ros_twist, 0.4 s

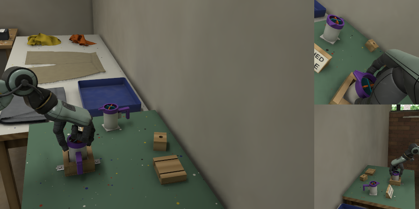R 521 26 83, 1 0 -100, 96 -28 1, 31, tips 21 22 149, 25 90 150, 8 54 75, -13 51 67. Base. Camera 251 -673 597, 57 69 -45, 79 -61 5

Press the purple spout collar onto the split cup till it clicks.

twist: {linear: {x: 0.000, y: 0.000, z: 0.000}, angular: {x: 0.00, y: 0.00, z: 0.00}}
gripper: {position: 0.033}
thumb: {thumb_x: 0.000, thumb_y: -0.019, thumb_z: 0.001}
index: {index_x: 0.003, index_y: 0.018, index_z: 0.002}
middle: {middle_x: 0.000, middle_y: 0.000, middle_z: 0.000}
ring: {ring_x: 0.000, ring_y: 0.000, ring_z: 0.000}
cmd_vel: {linear: {x: 0.000, y: 0.000}, angular: {z: 0.000}}
